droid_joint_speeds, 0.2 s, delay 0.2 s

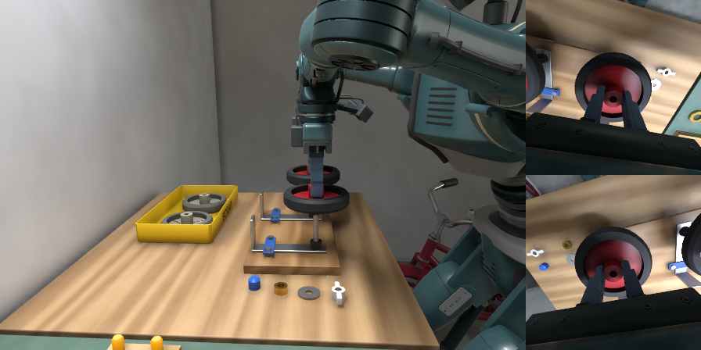R joints 103 34 -97 122 -80 85 -92, 346 -89 942, 0 0 -100, 1 100 0, 27. L joints 107 32 -100 122 -79 82 -93, 344 81 942, 0 0 -100, 1 100 0, 27. Torso joints 339. Base. Camera 369 771 1137, 10 -97 -24, -99 -10 -3

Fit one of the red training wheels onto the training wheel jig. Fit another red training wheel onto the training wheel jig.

[-0.27, -0.02, -0.20, 0.03, -0.39, -0.19, 0.06, 0.99, -0.27, -0.04, -0.21, 0.03, -0.39, -0.19, 0.09, 1.00, 0.000, 0.000, 0.000, 0.00]
